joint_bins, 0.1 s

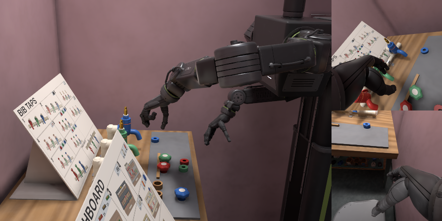R joints -54 3 10 136 24 -55 31, 207 -198 -25, -3 54 -84, 84 -44 -31, 81, tips 13 -10 103, 18 89 104, 3 90 105, -11 90 102, -24 88 86. L joints 92 36 -110 116 47 -53 68, 487 41 148, 1 0 -100, -86 50 0, 41, tips 13 -15 104, 20 -70 106, 5 -66 105, -8 -34 55, -18 -33 49. Torso joints 757. Camera 573 1100 570, -10 -94 -33, -99 10 3

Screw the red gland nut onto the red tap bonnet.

128 128 128 128 128 128 128 255 128 128 128 128 128 128 128 128 128 128 128 128 128 128 128 120 132 123 135 113 131 129 123 128 128 128 128 127 128 128 128 128 128 128 128 128 128 128 128
